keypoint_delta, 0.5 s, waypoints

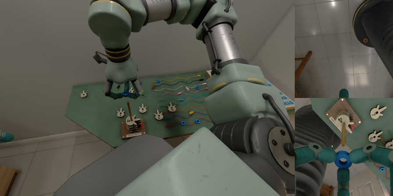R -72 317 277, 0 100 0, 87 0 50, 20, tips 0 -20 132, 15 8 132, -15 8 132. L -381 259 54, 0 100 0, 83 0 56, 142, tips 0 82 147, 71 -41 147, -71 -41 147. Base. Head -34 50. Camera 598, 0 77 64, 100 0 0

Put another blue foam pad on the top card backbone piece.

R500530499512500507487500493t500501499i497498498m503499498 L500500500 B500500500
